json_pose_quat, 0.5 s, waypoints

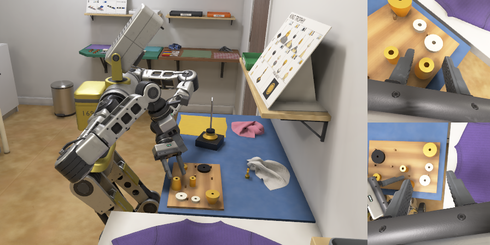R 298 -358 254, 49 10 -87, 21 -98 0, 55. L 285 -252 73, 34 -68 -64, -89 -45 0, 46. Base. Camera 284 -1310 751, 2 91 -41, 100 -1 2
{"right": {"position": [0.298, -0.358, 0.254], "rotation": [0.027, -0.961, -0.102, -0.255], "gripper": 0.055}, "left": {"position": [0.285, -0.252, 0.073], "rotation": [0.221, 0.772, -0.476, 0.359], "gripper": 0.046}, "base": [0.000, 0.000, 0.000]}

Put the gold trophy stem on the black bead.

{"left": {"position": [0.286, -0.252, 0.025]}}
